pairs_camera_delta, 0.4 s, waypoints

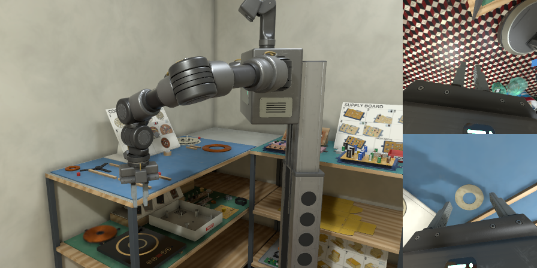R -295 137 1549, 1 98 20, 49 17 -85, 88. L -187 209 977, 1 98 20, 94 -7 33, 20. Base. Camera 1312, -1 -98 -20

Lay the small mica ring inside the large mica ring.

R: position x=+0 y=+14 z=+3 rotation rx=+0.3 ry=+0.3 rz=-0.2 | L: position x=+0 y=+0 z=+0 | base forward=+0 left=+0 turn_left=+0.0
